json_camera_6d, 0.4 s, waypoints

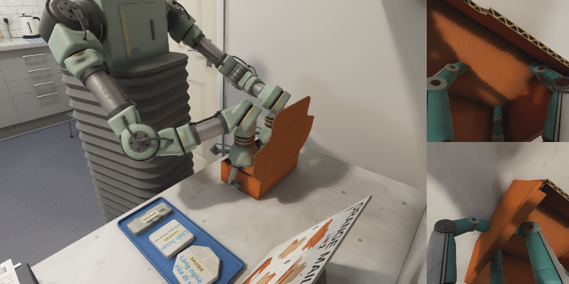R 96 131 819, 4 85 52, 68 -40 61, 5, tips 0 -22 131, 5 -1 133, -4 -1 133. L 203 75 926, 2 88 48, -27 -46 85, 118, tips 0 68 146, 59 -34 146, -56 -32 147. Base. Camera 538, -1 -87 -49
{"right": {"position": [0.096, 0.131, 0.819], "rotation": [-0.728, -0.328, 0.602, 0.684, -0.402, 0.608], "gripper": 0.005, "thumb": [0.000, -0.022, 0.131], "index": [0.005, -0.001, 0.133], "middle": [-0.004, -0.001, 0.133]}, "left": {"position": [0.203, 0.075, 0.926], "rotation": [-0.962, 0.148, -0.229, -0.272, -0.457, 0.847], "gripper": 0.118, "thumb": [0.000, 0.068, 0.146], "index": [0.059, -0.034, 0.146], "middle": [-0.056, -0.032, 0.147]}, "base": [0.000, 0.000, 0.000]}

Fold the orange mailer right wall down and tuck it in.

{"right": {"position": [0.097, 0.132, 0.819], "rotation": [-0.728, -0.329, 0.602, 0.686, -0.362, 0.632], "gripper": 0.023, "thumb": [0.000, -0.001, 0.116], "index": [-0.025, -0.014, 0.096], "middle": [0.026, -0.015, 0.095]}, "left": {"position": [0.201, 0.082, 0.933], "rotation": [-0.963, 0.143, -0.230, -0.270, -0.467, 0.842], "gripper": 0.114, "thumb": [0.000, 0.066, 0.147], "index": [0.056, -0.030, 0.147], "middle": [-0.058, -0.034, 0.147]}, "base": [0.000, 0.000, 0.000]}
